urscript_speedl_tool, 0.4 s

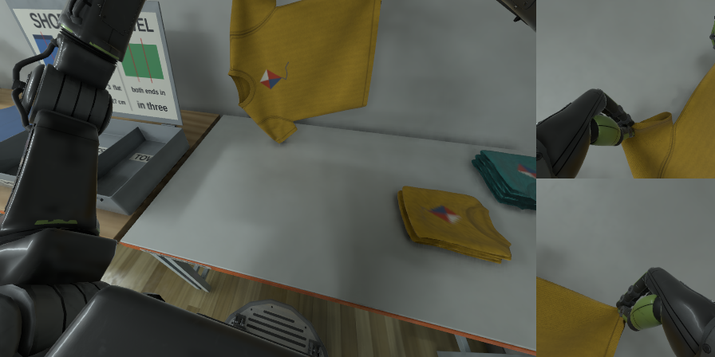R 253 -17 623, -2 64 77, -1 -77 64, 0, tips 15 41 122, 21 48 125, 6 48 126, -12 47 122, -27 49 110. L -58 -19 624, 36 66 66, -31 75 -58, 0, tips 15 -39 126, 22 -52 126, 6 -49 127, -12 -47 122, -27 -49 110. Base. Camera 459, 0 73 68, 100 0 0

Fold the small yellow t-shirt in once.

speedl(in_tool([-0.005, -0.079, 0.018, 0.19, -0.03, 0.02]), a=5) # right
rq_move(255) # right
set_thumb([0.000, 0.000, 0.000]) # right
set_index([0.000, 0.000, 0.000]) # right
set_middle([0.000, 0.000, 0.000]) # right
set_ring([0.000, 0.000, 0.000]) # right
set_little([0.000, 0.000, 0.000]) # right
speedl(in_tool([0.026, 0.081, 0.020, -0.07, -0.02, -0.02]), a=5) # left
rq_move(255) # left
set_thumb([0.000, 0.000, 0.000]) # left
set_index([0.000, 0.000, 0.000]) # left
set_middle([0.000, 0.000, 0.000]) # left
set_ring([0.000, 0.000, 0.000]) # left
set_little([0.000, 0.000, 0.000]) # left
set_base([0.000, 0.000, 0.000])
